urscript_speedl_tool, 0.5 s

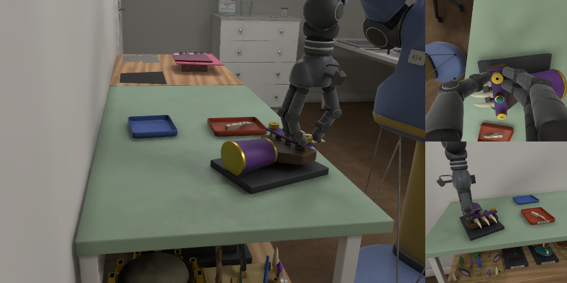R 222 304 896, 0 100 1, -93 0 -35, 24, tips 0 -24 176, 15 22 178, -15 23 178. Camera 1225, 1 34 94, 100 -3 0

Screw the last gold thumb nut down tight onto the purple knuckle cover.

speedl(in_tool([0.003, 0.000, 0.000, 0.01, 0.01, 0.69]), a=5)
rq_move(231)
set_thumb([0.000, 0.003, 0.000])
set_index([0.000, -0.010, 0.000])
set_middle([0.000, -0.006, 0.000])
